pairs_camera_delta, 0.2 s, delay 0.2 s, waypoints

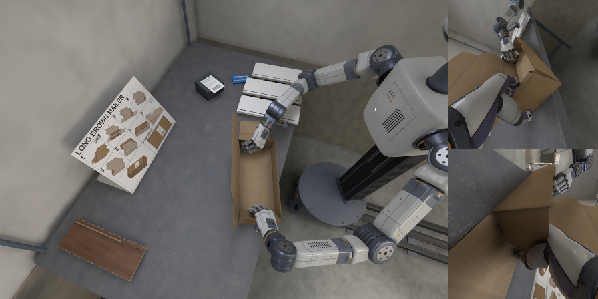R 108 -8 1118, -68 35 65, -3 86 -51, 0, tips 15 38 124, 21 50 125, 4 50 124, -12 48 122, -28 49 109. L 131 279 914, -37 28 89, -11 94 -34, 44, tips 15 -21 124, 21 -81 126, 4 -79 126, -12 -75 122, -28 -77 109. Base. Camera 982, 0 -50 -86

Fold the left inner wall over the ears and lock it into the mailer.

R: position x=+2 y=+2 z=+8 rotation rx=+0.3 ry=+0.7 rz=-0.3 thumb thumb_x=+4 thumb_y=+28 thumb_z=-14 index index_x=-2 index_y=-17 index_z=-9 middle middle_x=+0 middle_y=-4 middle_z=-3 ring ring_x=+0 ring_y=-2 ring_z=-1 little little_x=+0 little_y=+0 little_z=+0 | L: position x=-1 y=+1 z=+0 rotation rx=+0.0 ry=+0.0 rz=-0.1 grip=-15 thumb thumb_x=+0 thumb_y=-8 thumb_z=-2 index index_x=-1 index_y=+11 index_z=-1 middle middle_x=+0 middle_y=+4 middle_z=-1 ring ring_x=+0 ring_y=+4 ring_z=+0 little little_x=+0 little_y=+4 little_z=+0 | base forward=+0 left=+0 turn_left=+0.0
